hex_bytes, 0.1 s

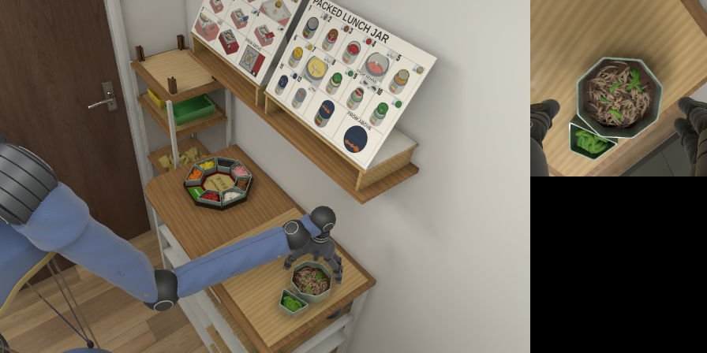R 213 1264 876, 1 100 0, 98 -1 -21, 152, tips 0 -88 176, 15 87 178, -15 87 178. Base. Camera 1369, 3 69 72, 100 -4 0

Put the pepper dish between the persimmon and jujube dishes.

8007FE850800800800005800800800800800800800800800800800800
